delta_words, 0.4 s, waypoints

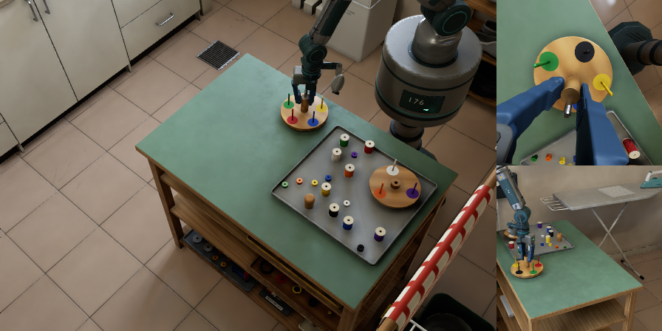R 162 1432 1300, 1 100 1, 100 0 -9, 26. Base. Camera 2331, -3 81 58, 100 4 0

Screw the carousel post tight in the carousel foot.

R left 6 down 2 near 9 tipnear 1 cw 55 close 8 B500500500
